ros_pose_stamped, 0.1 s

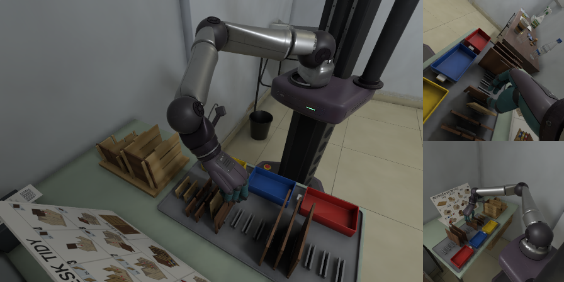R 551 126 107, 2 -7 -100, -34 94 -7, 15, tips 15 32 124, 24 62 125, 6 61 125, -10 40 66, -21 39 60. Base. Camera 767 361 558, -44 -61 -66, -79 61 -5
pose: {position: {x: 0.5513, y: 0.1256, z: 0.1069}, orientation: {x: -0.173, y: 0.984, z: -0.036, w: 0.005}}
gripper: {position: 0.0145}
thumb: {thumb_x: 0.0146, thumb_y: 0.0320, thumb_z: 0.1241}
index: {index_x: 0.0239, index_y: 0.0618, index_z: 0.1253}
middle: {middle_x: 0.0060, middle_y: 0.0612, middle_z: 0.1254}
ring: {ring_x: -0.0097, ring_y: 0.0403, ring_z: 0.0660}
little: {little_x: -0.0208, little_y: 0.0387, little_z: 0.0597}
base: {forward: 0.0000, left: 0.0000, turn_left: 0.000}

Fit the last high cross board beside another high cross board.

pose: {position: {x: 0.5516, y: 0.1251, z: 0.1035}, orientation: {x: -0.173, y: 0.984, z: -0.036, w: 0.005}}
gripper: {position: 0.0144}
thumb: {thumb_x: 0.0148, thumb_y: 0.0319, thumb_z: 0.1240}
middle: {middle_x: 0.0060, middle_y: 0.0613, middle_z: 0.1253}
ring: {ring_x: -0.0098, ring_y: 0.0406, ring_z: 0.0660}
little: {little_x: -0.0213, little_y: 0.0387, little_z: 0.0597}
